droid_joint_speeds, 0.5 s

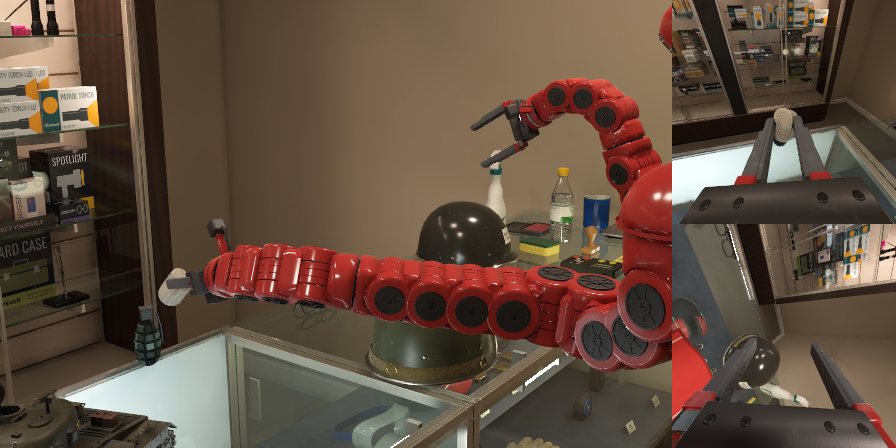R joints 72 34 -26 15 18 -32 105, 731 -425 1324, 86 -7 -51, 47 -28 84, 80. L joints -20 32 26 1 56 -17 119, 920 293 1155, 95 -18 -27, -18 -98 5, 27. Torso joints 653. Camera -171 1182 1577, 62 -75 -23, -77 -63 -2

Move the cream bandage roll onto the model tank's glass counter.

[0.00, 0.00, 0.01, 0.00, 0.01, 0.00, 0.00, 0.00, 0.57, 0.00, -0.44, -0.06, 0.35, 0.28, 0.13, 0.68, -0.002]
